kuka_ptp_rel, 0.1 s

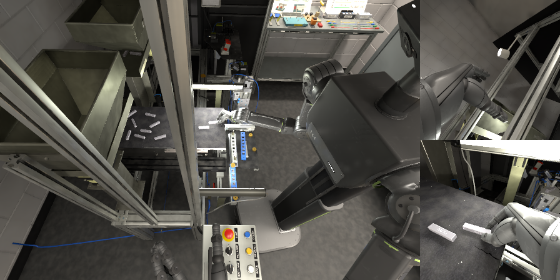R joints -21 0 31 104 -17 -43 87, 342 -471 912, 57 -2 -82, -3 -100 0, 2, tips 13 28 104, 14 47 106, 5 37 60, -8 34 53, -18 32 48. L joints 30 35 0 109 103 -34 32, 548 194 1456, 15 -98 13, -88 -19 -43, 81, tips 13 10 103, 18 -89 104, 3 -89 105, -11 -90 102, -24 -88 86. Torso joints 937. Base. Camera 533 235 1793, -11 -55 -83, -99 17 2

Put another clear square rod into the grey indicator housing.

R: PTP_REL {A1 -0.49, A2 0.43, A3 -0.21, A4 1.17, A5 0.48, A6 -1.03, A7 0.09}
R: GRIP(0.5)
R: SET_thumb({thumb_x 0.1, thumb_y -4.1, thumb_z 1.6})
R: SET_index({index_x -0.8, index_y 3.4, index_z 1.6})
R: SET_middle({middle_x 0.0, middle_y 0.0, middle_z -1.2})
R: SET_ring({ring_x 0.1, ring_y 0.0, ring_z -1.3})
R: SET_little({little_x 0.1, little_y 0.0, little_z -1.5})
L: PTP_REL {A1 -0.06, A2 -0.01, A3 0.03, A4 0.03, A5 0.02, A6 0.00, A7 -0.05}
